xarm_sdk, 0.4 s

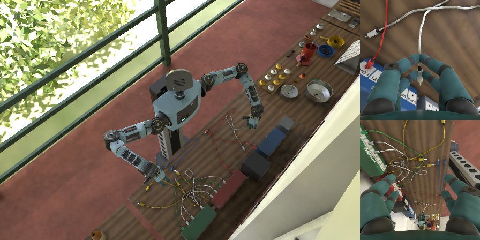R 298 -409 1137, 5 26 -96, -98 17 0, 88, tips 19 -52 131, 19 52 131, -19 52 131, -19 -52 131. L 419 367 906, -2 -3 -100, -69 72 0, 0, tips 19 3 132, 19 -7 132, -19 -10 130, -19 11 130. Base. Camera 780 -661 2594, -40 35 -85, 71 70 -5
right.set_servo_cartesian([297.8, -408.9, 1137.3, -179.9, 15.5, -100.0])
right.set_gripper_position(672)
right.move_thumb(18.8, -52.3, 131.3)
right.move_index(18.6, 52.2, 131.1)
right.move_middle(-18.6, 52.4, 131.2)
right.move_ring(-18.6, -51.9, 131.3)
left.set_servo_cartesian([418.5, 366.5, 905.9, -179.9, -2.0, -136.2])
left.set_gripper_position(0)
left.move_thumb(18.5, 3.3, 131.8)
left.move_index(18.6, -6.7, 132.4)
left.move_middle(-18.6, -10.0, 130.4)
left.move_ring(-18.6, 10.8, 130.4)
base.move(0.0, 0.0, 0.0)

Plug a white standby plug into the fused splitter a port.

right.set_servo_cartesian([297.9, -409.2, 1136.9, -179.9, 15.5, -100.0])
right.set_gripper_position(673)
right.move_thumb(18.8, -52.8, 130.8)
right.move_index(18.6, 52.2, 130.8)
right.move_middle(-18.6, 52.6, 131.2)
right.move_ring(-18.6, -51.7, 131.4)
left.set_servo_cartesian([405.0, 259.6, 996.3, -180.4, 0.5, -175.8])
left.move_thumb(18.5, -17.2, 119.1)
left.move_index(18.6, 23.2, 113.4)
left.move_middle(-18.6, 16.1, 115.6)
left.move_ring(-18.6, -15.5, 115.1)
base.move(0.1, -0.1, 0.0)
